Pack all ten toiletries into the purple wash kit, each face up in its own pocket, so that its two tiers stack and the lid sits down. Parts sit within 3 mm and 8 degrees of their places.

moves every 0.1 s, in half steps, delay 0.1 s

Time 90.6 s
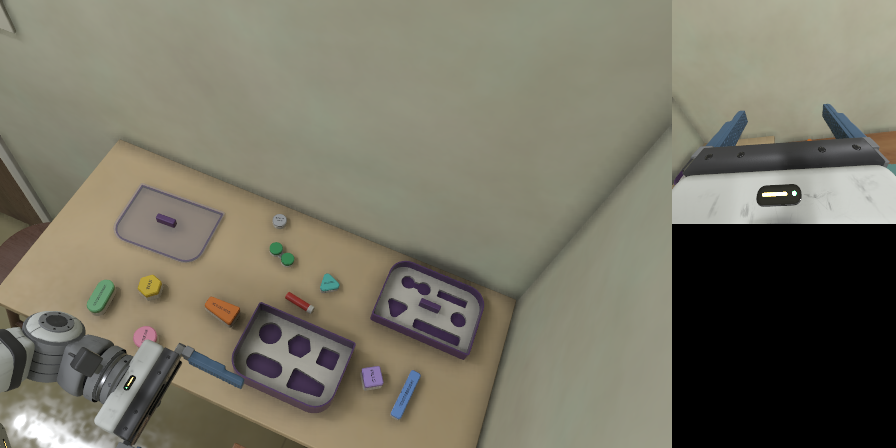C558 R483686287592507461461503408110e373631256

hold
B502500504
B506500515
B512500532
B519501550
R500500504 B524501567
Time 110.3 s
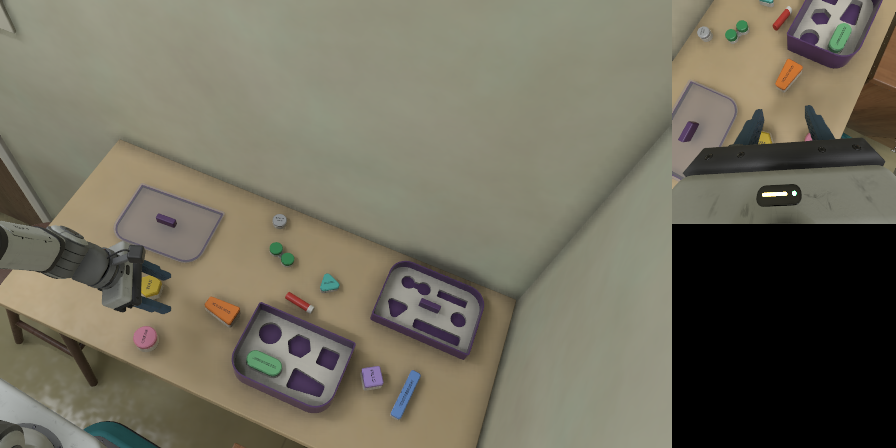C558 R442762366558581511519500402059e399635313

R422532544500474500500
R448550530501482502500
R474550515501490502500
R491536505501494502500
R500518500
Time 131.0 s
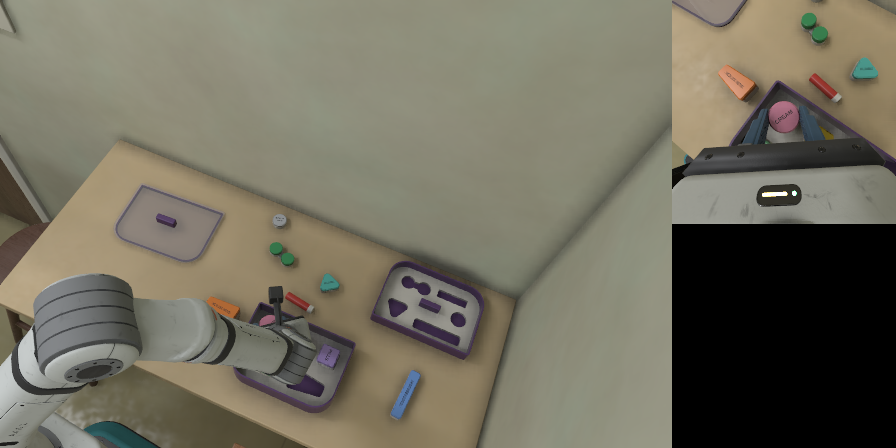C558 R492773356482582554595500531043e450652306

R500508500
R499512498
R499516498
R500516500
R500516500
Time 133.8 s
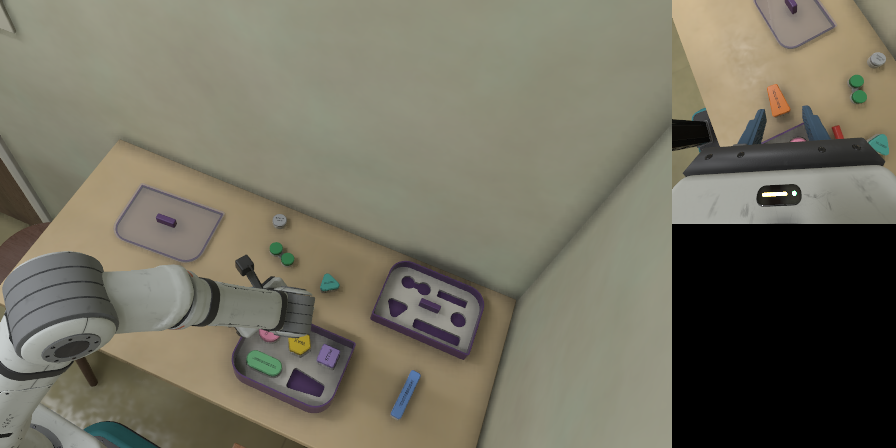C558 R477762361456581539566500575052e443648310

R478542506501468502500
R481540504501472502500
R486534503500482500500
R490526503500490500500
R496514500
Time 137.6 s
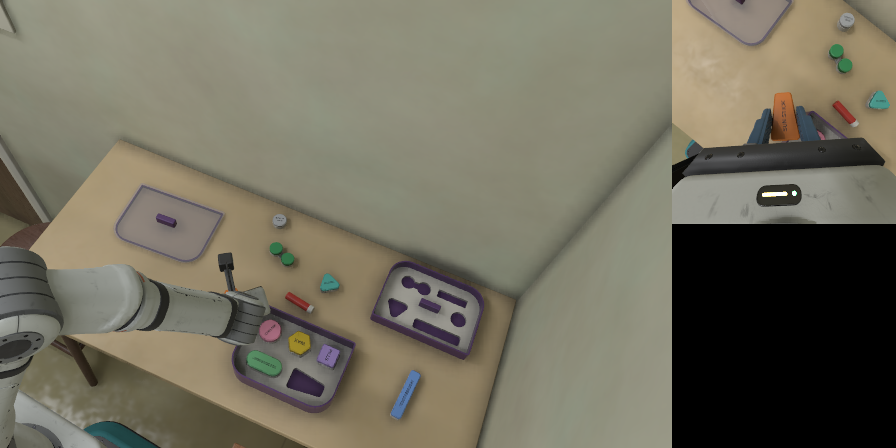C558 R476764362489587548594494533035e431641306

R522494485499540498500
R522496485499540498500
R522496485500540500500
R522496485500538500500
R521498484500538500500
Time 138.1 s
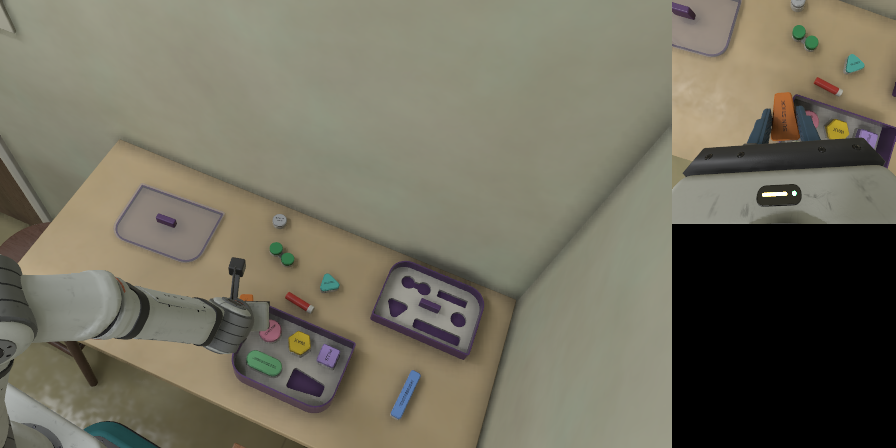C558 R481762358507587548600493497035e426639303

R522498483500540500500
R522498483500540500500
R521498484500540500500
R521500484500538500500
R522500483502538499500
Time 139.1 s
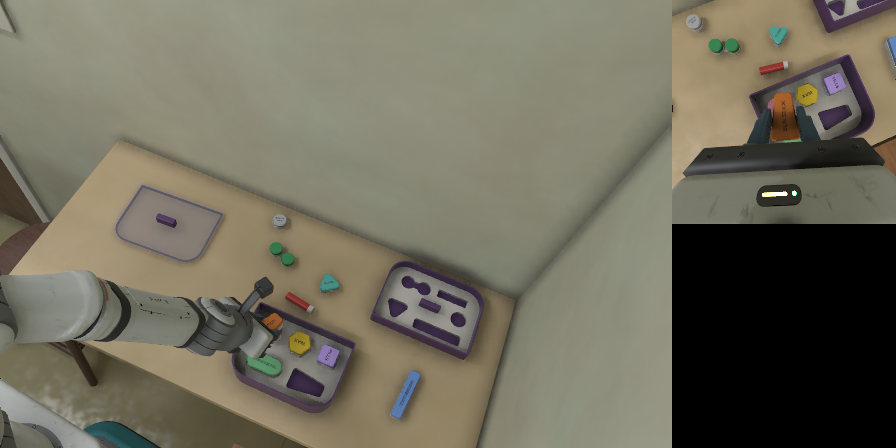C558 R493762349538587533573494432035e423637303

R520502482502538499500
R521504481503540498500
R520504479503540498500
R519504480503538498500
R519504480502538496500
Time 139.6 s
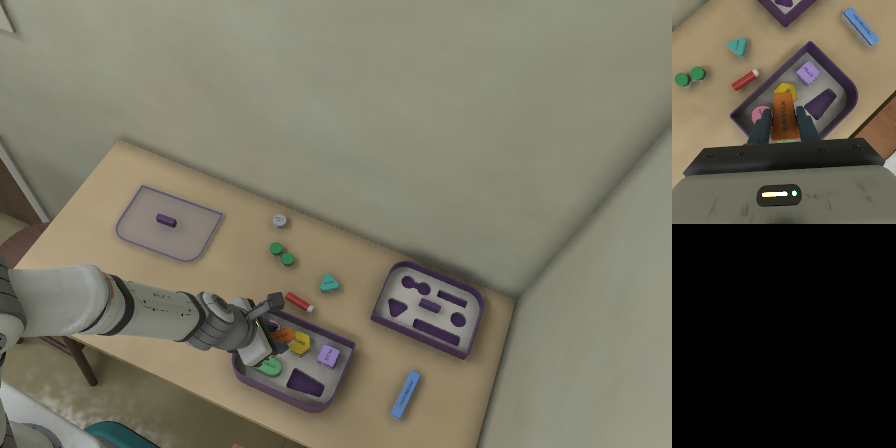C558 R499763344549585519542496409035e424638305

R520504482502540496500
R520506482502540496500
R519506480502540496500
R519508480502538496500
R517508481502538496500
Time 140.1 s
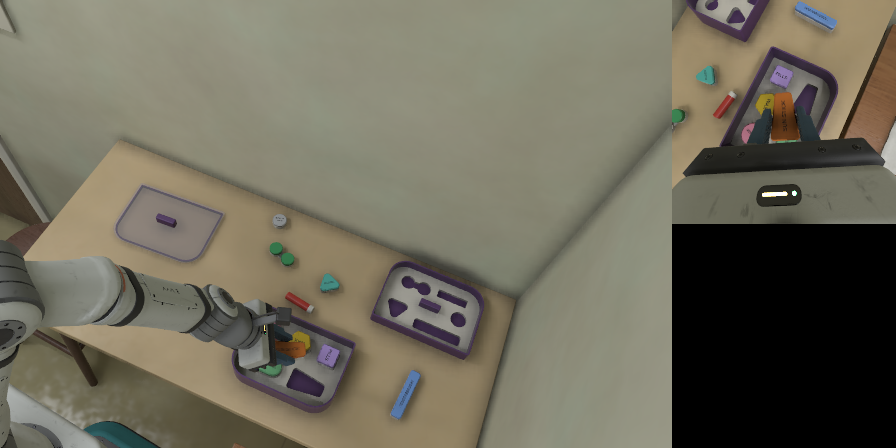C558 R503765339555584504511497401035e427640308

R517510481503538494500
R518512478502540495500
R519516477502538495500
R523520476500534496500
R524526473498528497500
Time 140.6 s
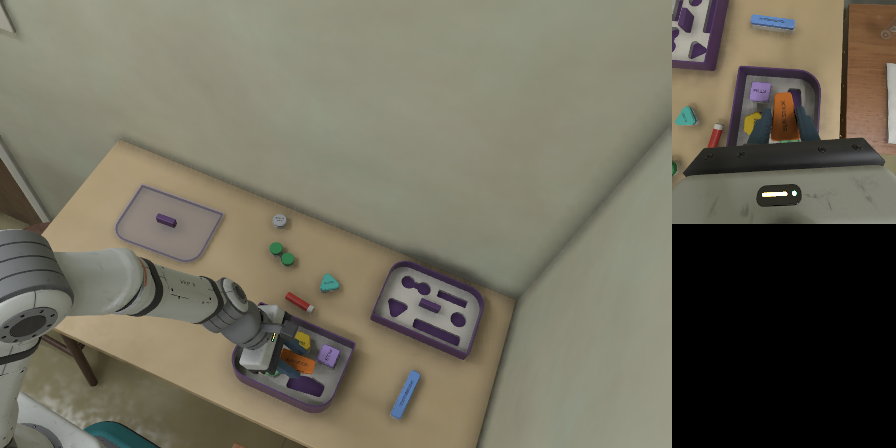C558 R508768334556581486476500403035e432644313

R522526478499518498500
R516520484
R508510491
hold
R500500500
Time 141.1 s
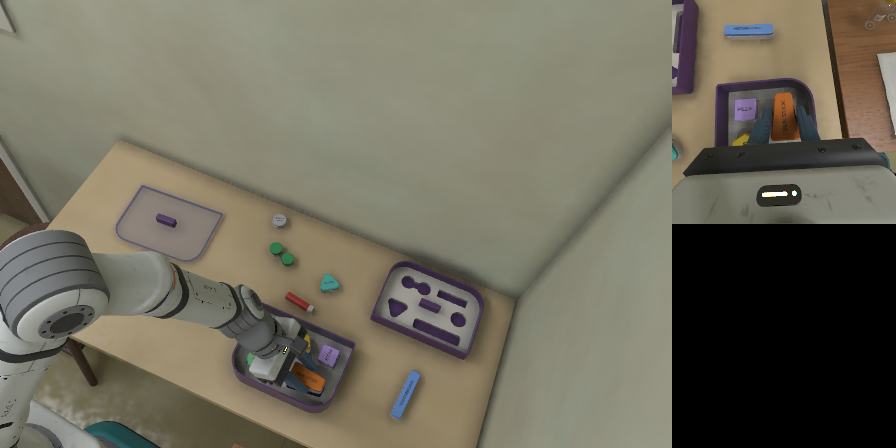C558 R513773329555581478462500407035e439648316

hold
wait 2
R500502500500498500500
R500506500499496503500
R500510500499494503500
R500514500
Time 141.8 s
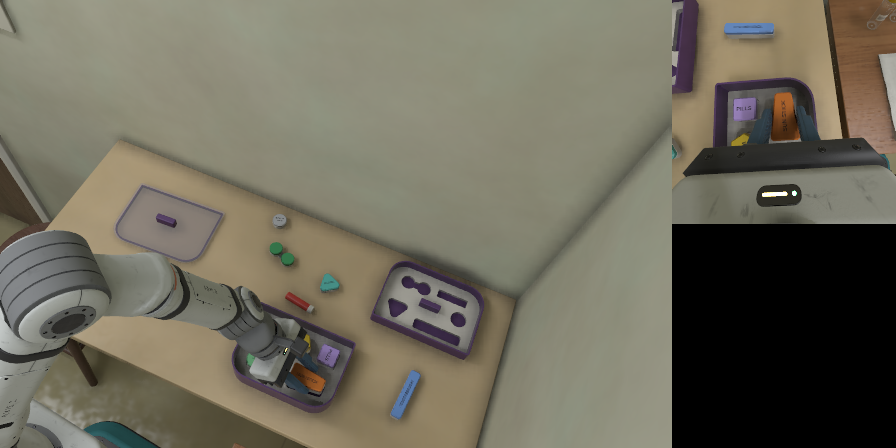C558 R513774329555581478464500407035e440648316

R500516500
R500516500
R500514500
R500510500500500500510
R500506500500500500509
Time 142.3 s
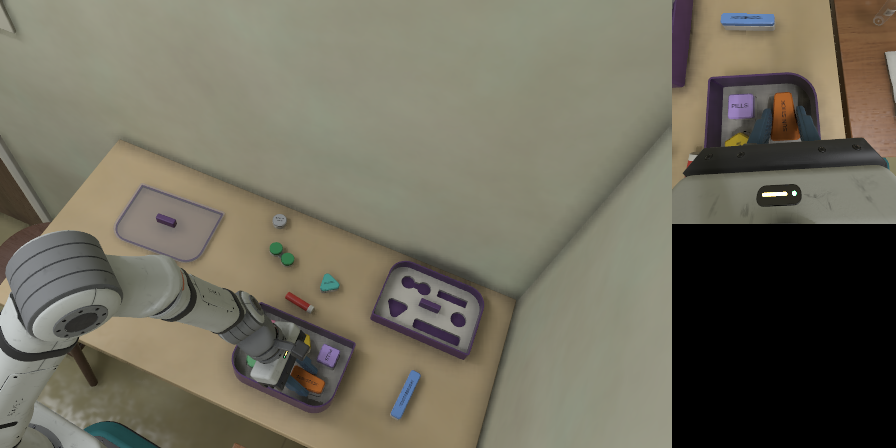C558 R513778329555581479466499406035e442650317

R500504500
hold
hold
R500500500
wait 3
R500488500
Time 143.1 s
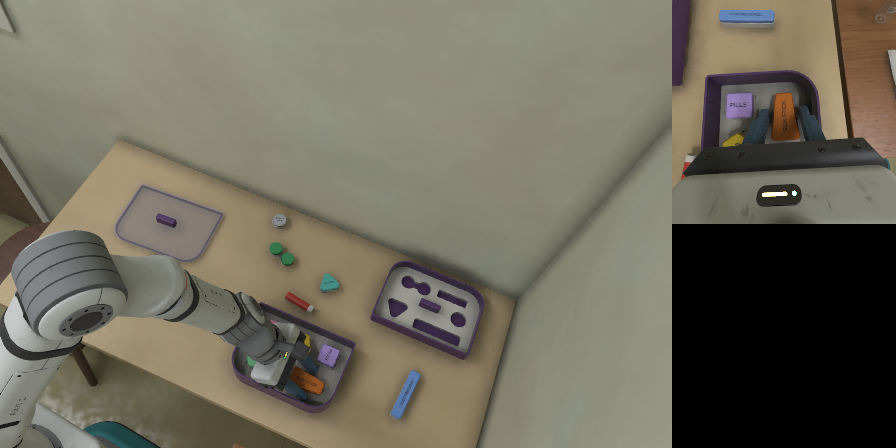C558 R513779329555581479466499406044e443651318

R500474500
R501450502
R507432505
R531430522
R556442542499500498485
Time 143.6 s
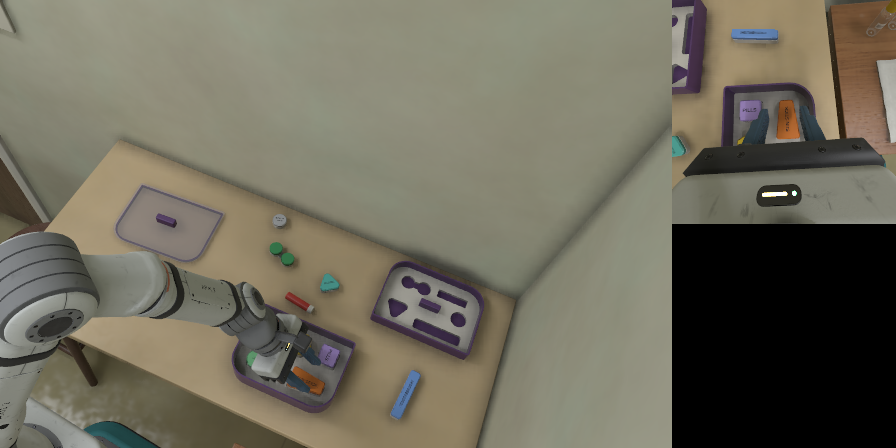C558 R516766331555581479466499406044e436645313

R577468560
R585488565499502498500
R589498567500502496500
R588500570500502496500
R588500570500502496500
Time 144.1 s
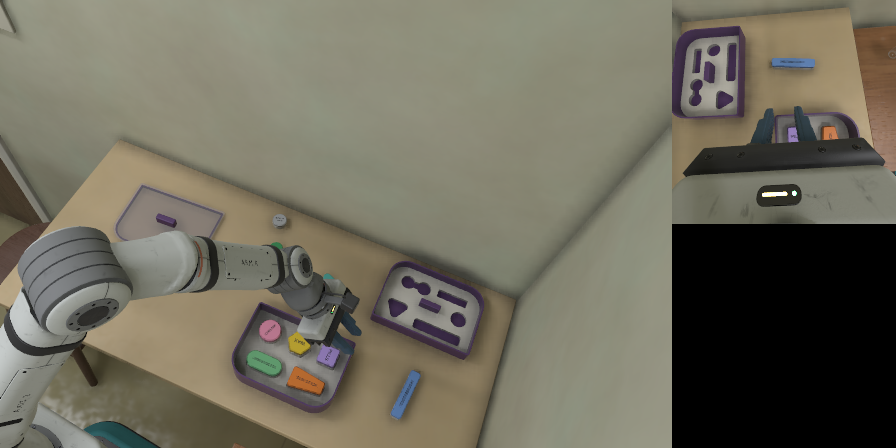C558 R538762347556580478464499407029e446655322

R589500567
R590500566500502496500
R589500567
R590502569500500496500
R585508565500500496500
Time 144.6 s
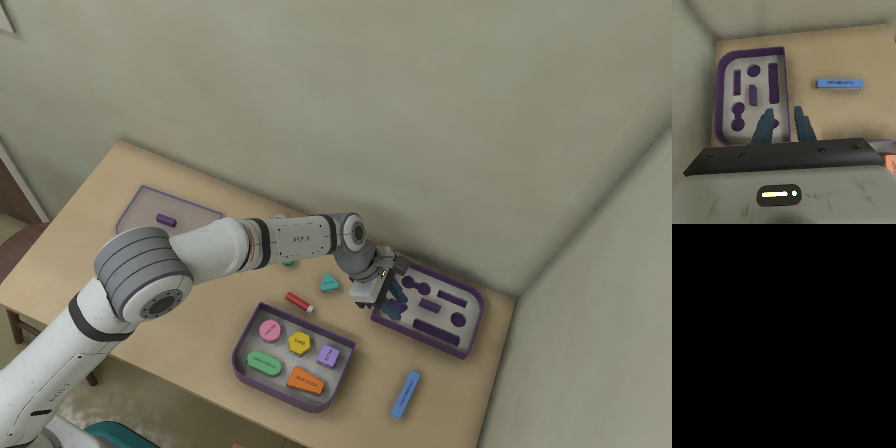C558 R561762365558578476463500407029e460674333

R568526551500502496500
R548542537
R527540519
R510530506
R500514500
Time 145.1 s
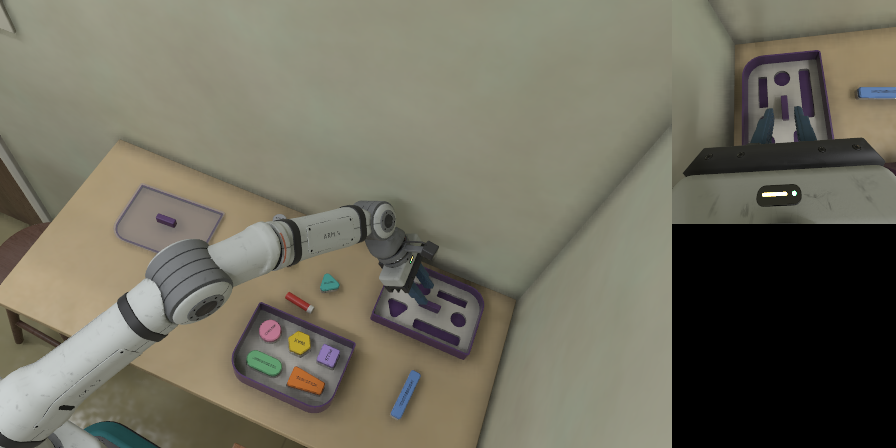C558 R572769374559577475462500408029e467690338

R499506498499500498500
R500500500
hold
hold
R505506497
R512514493
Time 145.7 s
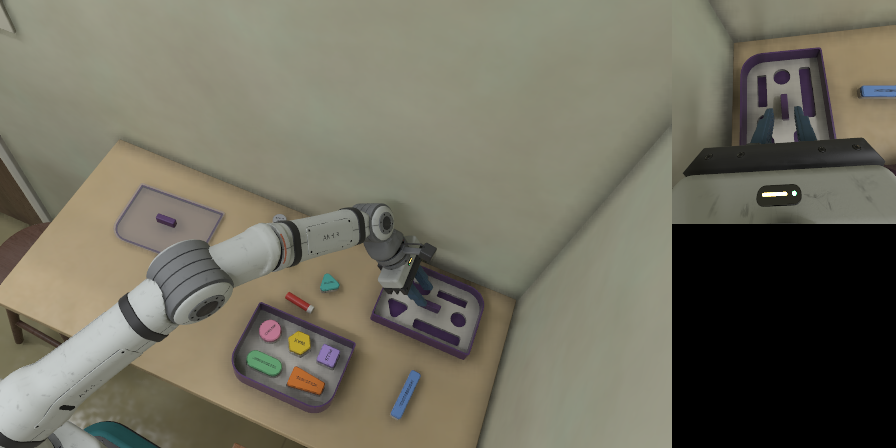C558 R572771374559577475462500408029e467692339

R519526489
R522532490499498498500
R518528492
R513516495500500500471
R507508496
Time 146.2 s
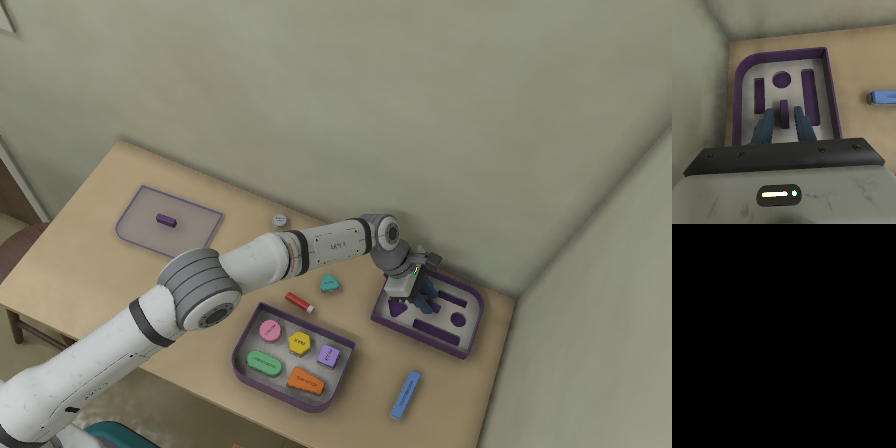C558 R577777372560576475462499407029e471698339

R503504498
hold
hold
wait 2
R499488498
R499470498
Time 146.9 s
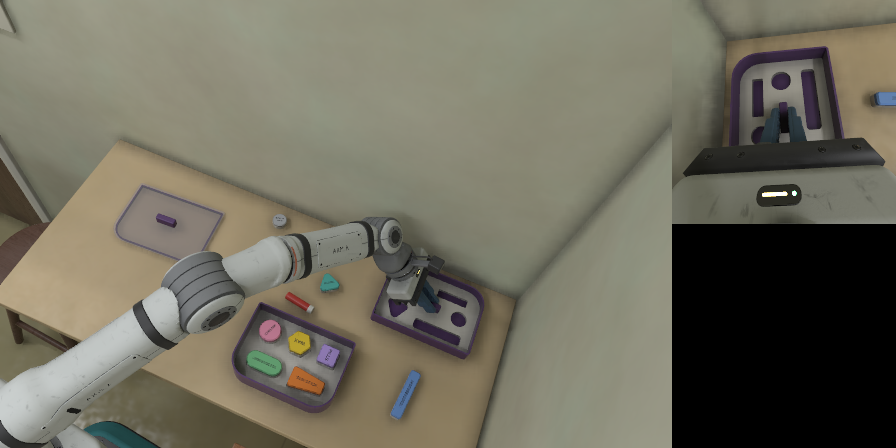C558 R577778371560576475462500408012e471698338

R500438500
R496408500
R484386493
R473380485504504500500
R468408484513518499500
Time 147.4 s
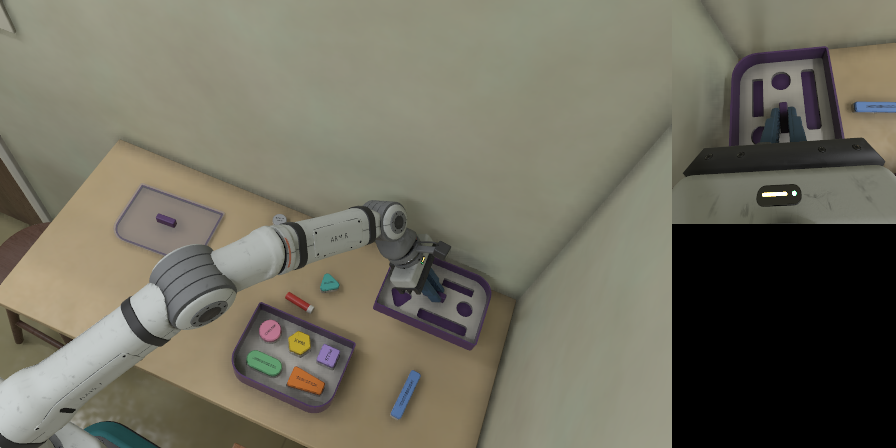C558 R575758370560576475462500408012e466684335

R469446485522532502500
R475474489524538502500
R478480490526538501500
R477486488526538501500
R476490490524538502500
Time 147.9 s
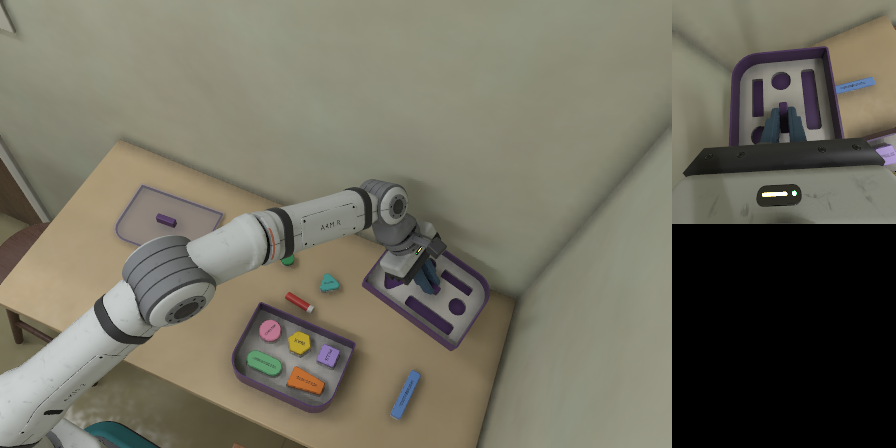C558 R569746367553581475440515422012e463677332

R476494490524540505500
R476492490524540505500
R475492489522540506500
R475494489521540504500
R475498489519540505500
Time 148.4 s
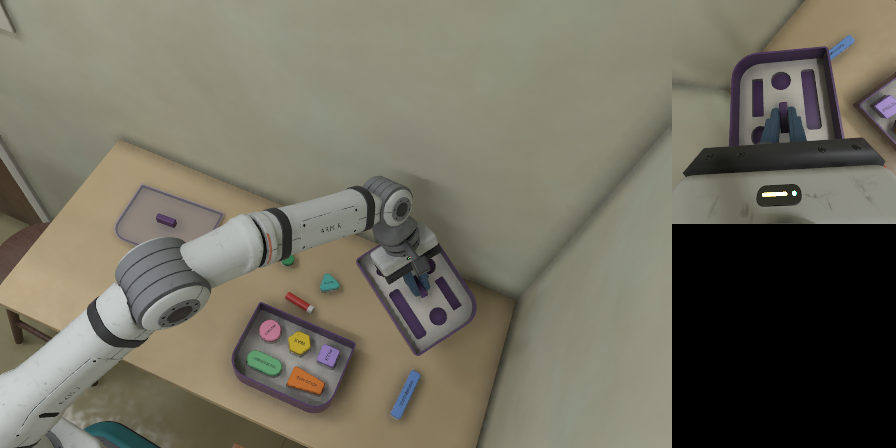C558 R562744364540589477414527456012e462674329

R473500488520542507500
R473500490520542507500
R473498490518542508500
R473498490517542509500
R473500490515542510500
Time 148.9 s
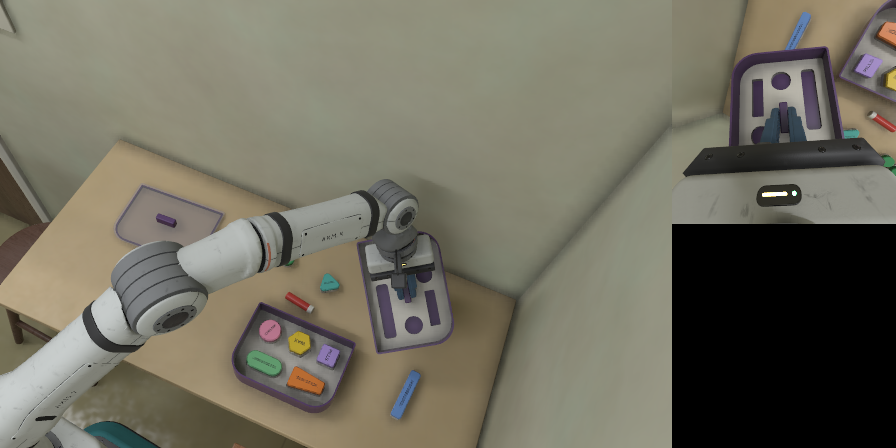C558 R555745361526595481403526496012e462672327

R473502490515542510500
R473502490515542510500
R473502490513542511500
R473504490511542512500
R473504490510542513500
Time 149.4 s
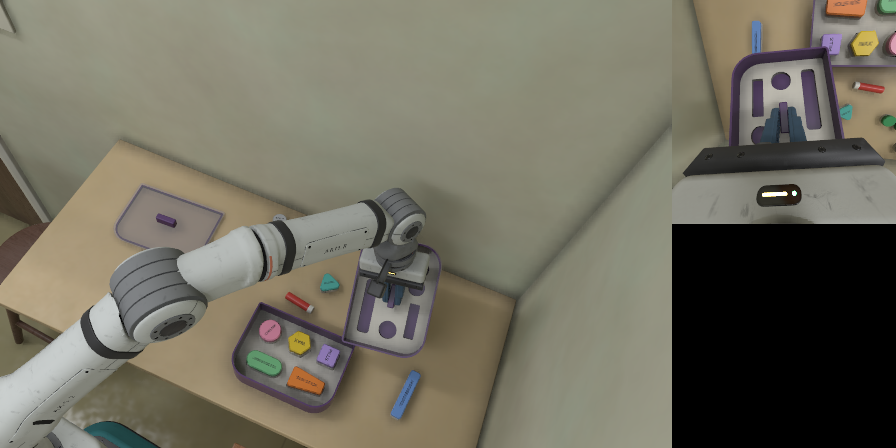C558 R549745359512598486407516532012e462671324

R473504490510544513500
R473504490508544514500
R474506491506542515500
R474506491506542515500
R474506491507542517500
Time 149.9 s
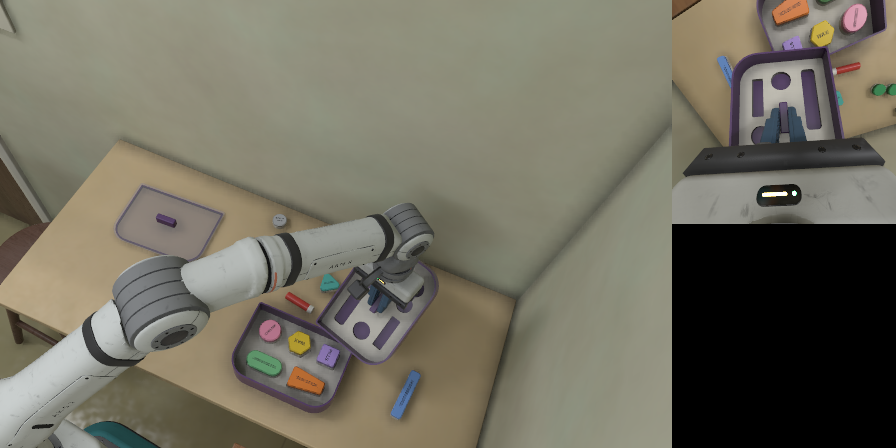C558 R541747356494600493428501570012e464670321

R474506491505542518500
R474508491504542519500
R477510492502542520500
R477510492500542521500
R477510492500540521500
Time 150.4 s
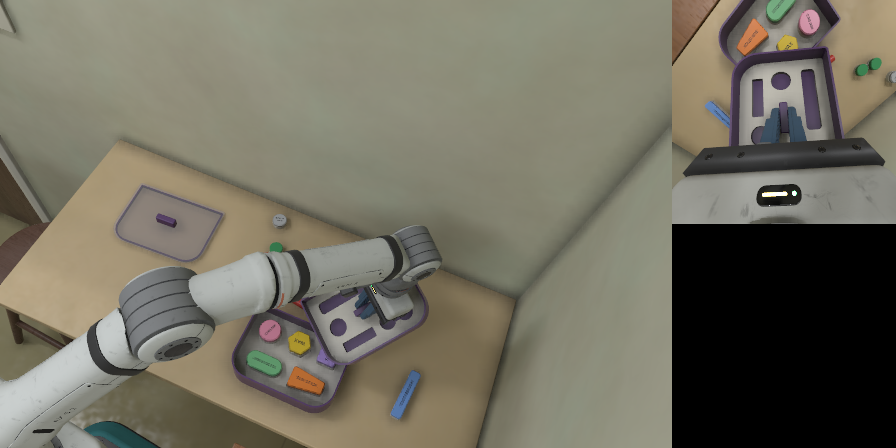C558 R535749355478598501457489590012e466671318

R475510493498540522500
R475510493498540522500
R478512494498540524500
R480514493496538525500
R481514495496538525500
